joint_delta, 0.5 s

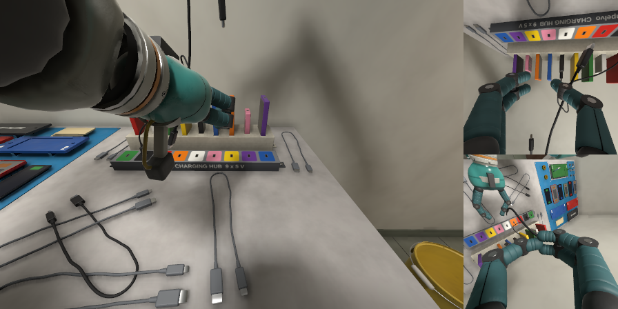R joints 101 38 -46 71 110 -85 -15, 505 47 433, 0 64 -77, 23 74 63, 0, tips 0 -6 130, 12 3 130, -12 4 131. L joints 86 46 -93 135 12 -89 17, 455 46 171, 85 -18 -49, 21 98 0, 32, tips 0 25 146, 12 -24 147, -12 -24 146. Torso joints 484. Base. Head 0 33. Camera 197 0 260, 84 0 -54, 0 -100 0

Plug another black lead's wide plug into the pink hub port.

Rt500508495i500495496m500493496 Lt500500500i500500500m500500500 E500500
